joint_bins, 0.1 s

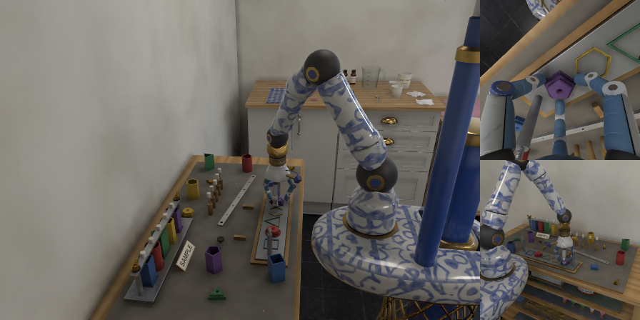R joints 10 25 -25 128 20 30 -76, 357 -187 925, -1 0 -100, 90 43 -1, 52, tips 0 -34 146, 29 17 147, -30 17 147. Torso joints 590. Base. Camera 253 993 1681, 18 -88 -45, -98 -18 -4

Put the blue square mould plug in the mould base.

124 121 124 128 123 134 133 95 128 128 128 128 128 128 128 128 128 128 128 128 128
